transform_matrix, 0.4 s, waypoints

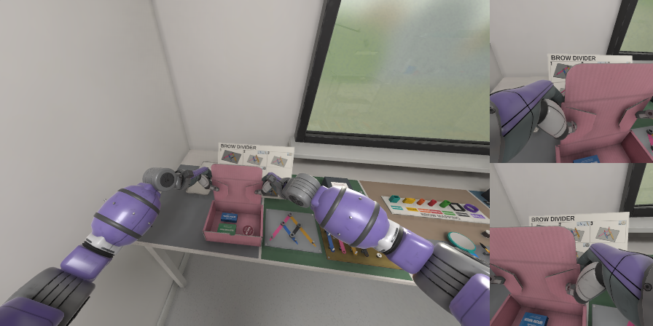R 565 -30 158, 8 60 -79, 98 -18 -4, 0, tips 15 44 121, 21 58 124, 4 60 124, -13 61 121. L 579 124 159, -1 -61 -79, -100 1 0, 0, tips 12 -42 122, 21 -56 125, 4 -57 124, -12 -58 122. Base. Camera 153 3 635, 77 3 -64, 3 -100 0
right matrix: 0.170 0.982 0.082 0.565 0.775 -0.185 0.605 -0.030 0.609 -0.039 -0.792 0.158; gripper: 0.000; thumb: 0.015 0.044 0.121; index: 0.021 0.058 0.124; middle: 0.004 0.060 0.124; ring: -0.013 0.061 0.121
left matrix: -0.010 -1.000 -0.005 0.579 -0.791 0.012 -0.612 0.124 0.612 -0.002 -0.791 0.159; gripper: 0.000; thumb: 0.012 -0.042 0.122; index: 0.021 -0.056 0.125; middle: 0.004 -0.057 0.124; ring: -0.012 -0.058 0.122
base: 0.000 0.000 0.000

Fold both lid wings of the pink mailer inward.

right matrix: 0.169 0.983 0.079 0.578 0.773 -0.182 0.608 -0.031 0.612 -0.041 -0.790 0.158; thumb: 0.018 0.060 0.113; index: 0.020 0.045 0.119; middle: 0.004 0.053 0.121; ring: -0.012 0.059 0.121
left matrix: -0.012 -1.000 -0.007 0.591 -0.788 0.014 -0.615 0.122 0.615 -0.002 -0.789 0.160; thumb: 0.017 -0.064 0.112; index: 0.021 -0.043 0.120; middle: 0.004 -0.048 0.119; ring: -0.012 -0.054 0.121
